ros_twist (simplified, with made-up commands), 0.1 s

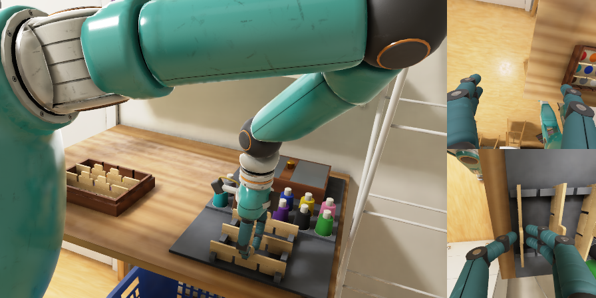R 265 -414 59, 7 0 -100, 99 -7 7, 14, tips 0 -16 145, 12 15 147, -12 15 147. L 441 327 209, 0 0 -100, 0 -100 0, 126, tips 0 75 145, 12 -74 147, -12 -74 147. Base. Camera -318 -494 498, 90 22 -38, 27 -96 8

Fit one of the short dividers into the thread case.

right_twist: {linear: {x: 0.002, y: 0.000, z: -0.043}, angular: {x: 0.00, y: 0.00, z: 0.00}}
right_gripper: {position: 0.014}
right_thumb: {thumb_x: 0.000, thumb_y: 0.000, thumb_z: 0.000}
right_index: {index_x: 0.000, index_y: 0.000, index_z: 0.000}
right_middle: {middle_x: 0.000, middle_y: 0.000, middle_z: 0.000}
left_twist: {linear: {x: 0.000, y: 0.000, z: 0.000}, angular: {x: 0.00, y: 0.00, z: 0.00}}
left_gripper: {position: 0.126}
left_thumb: {thumb_x: 0.000, thumb_y: 0.000, thumb_z: 0.000}
left_index: {index_x: 0.000, index_y: 0.000, index_z: 0.000}
left_middle: {middle_x: 0.000, middle_y: 0.000, middle_z: 0.000}
cmd_vel: {linear: {x: 0.000, y: 0.000}, angular: {z: 0.00}}
